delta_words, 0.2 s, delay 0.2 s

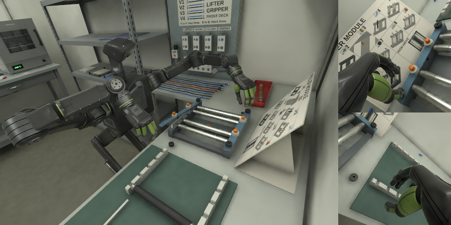R -135 425 533, 0 100 0, 79 0 -62, 38, tips 15 20 125, 23 73 125, 7 74 125, -10 40 66, -22 39 59. L 315 433 725, 10 97 -22, -32 24 92, 32, tips 16 -23 125, 24 -70 125, 6 -70 126, -10 -41 66, -22 -39 60. Base. Camera 552, -6 52 85, 99 11 0

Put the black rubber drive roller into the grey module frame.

R right 0 close 1t500500500i500500500m500501500r500500499l500500500 L left 61 near 79 cw 12 tipleft 1 close 1t500500500i500500500m500500500r500500499l501500499 B500500500
